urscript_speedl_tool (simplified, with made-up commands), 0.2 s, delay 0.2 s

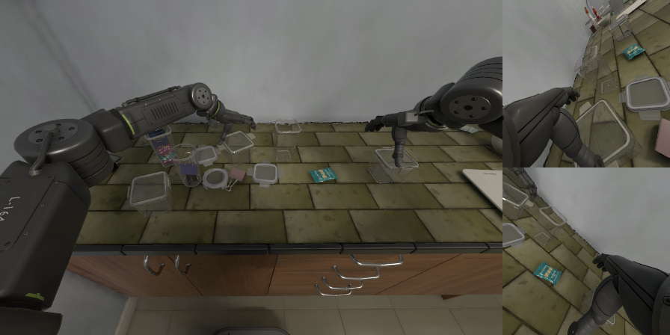R 317 289 356, 0 100 -2, -1 2 100, 81, tips 13 -30 90, 18 108 91, 3 109 92, -11 109 90, -25 102 74. L -47 384 533, 8 100 5, -84 10 -53, 81, tips 13 28 92, 18 -107 92, 3 -108 94, -11 -108 90, -25 -104 72. Base. Head 0 45. Camera 484, 0 71 71, 100 0 0

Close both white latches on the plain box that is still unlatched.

right: speedl(in_tool([0.000, 0.000, 0.000, 0.00, 0.00, 0.00]), a=5)
right: rq_move(0)
right: set_thumb([0.000, 0.000, 0.000])
right: set_index([0.000, 0.000, 0.000])
right: set_middle([0.000, 0.000, 0.000])
right: set_ring([0.000, 0.000, 0.000])
right: set_little([0.000, 0.000, 0.000])
left: speedl(in_tool([-0.006, 0.004, 0.028, 0.00, 0.00, 0.00]), a=5)
left: rq_move(0)
left: set_thumb([0.000, 0.000, 0.000])
left: set_index([0.000, 0.000, 0.000])
left: set_middle([0.000, 0.000, 0.000])
left: set_ring([0.000, 0.000, 0.000])
left: set_little([0.000, 0.000, 0.000])
set_base([0.000, 0.000, 0.00])
set_head([0.00, 0.00])
